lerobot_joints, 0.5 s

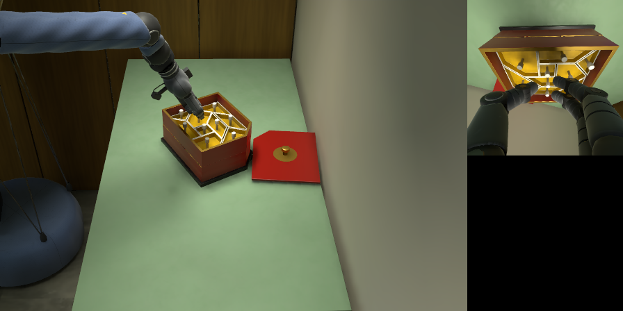R joints 70 76 -87 107 -48 -13 9, 747 -524 995, 43 15 -89, -26 97 3, 26, tips 0 -25 176, 15 23 178, -15 24 178. Torso joints 881. Base. Camera 524 -1938 1955, 19 76 -62, 97 -22 2
{"j1.pos": 69.6, "j2.pos": 76.2, "j3.pos": -86.6, "j4.pos": 106.6, "j5.pos": -48.3, "j6.pos": -13.2, "j7.pos": 9.0, "grip.pos": 17, "thumb_x.pos": 0.0, "thumb_y.pos": -24.8, "thumb_z.pos": 176.3, "index_x.pos": 15.2, "index_y.pos": 23.4, "index_z.pos": 178.0, "middle_x.pos": -15.2, "middle_y.pos": 23.6, "middle_z.pos": 178.1, "t1.pos": 881.0, "forward.pos": 0.0, "left.pos": 0.0, "turn_left.pos": 0.0}

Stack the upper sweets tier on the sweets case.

{"j1.pos": 59.9, "j2.pos": 83.5, "j3.pos": -84.3, "j4.pos": 112.1, "j5.pos": -29.9, "j6.pos": -13.6, "j7.pos": 51.5, "grip.pos": 17, "thumb_x.pos": 0.0, "thumb_y.pos": -25.2, "thumb_z.pos": 176.3, "index_x.pos": 15.2, "index_y.pos": 23.5, "index_z.pos": 177.9, "middle_x.pos": -15.2, "middle_y.pos": 23.6, "middle_z.pos": 178.1, "t1.pos": 881.0, "forward.pos": 0.0, "left.pos": 0.0, "turn_left.pos": 0.0}
